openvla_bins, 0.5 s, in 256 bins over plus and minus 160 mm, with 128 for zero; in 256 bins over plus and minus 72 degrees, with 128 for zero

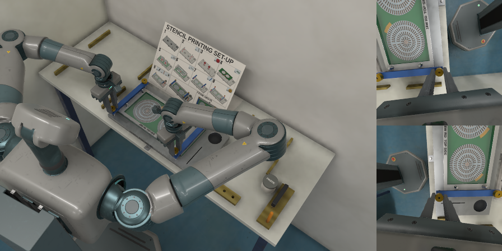R -51 96 1450, 0 56 83, 75 -55 38, 25. L -327 -76 1589, 0 57 82, -58 67 -46, 26. Base. Camera 1339, 0 -56 -83

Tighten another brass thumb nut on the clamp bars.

129 130 131 128 128 128 34 128 128 128 128 128 128 34 128 128 128
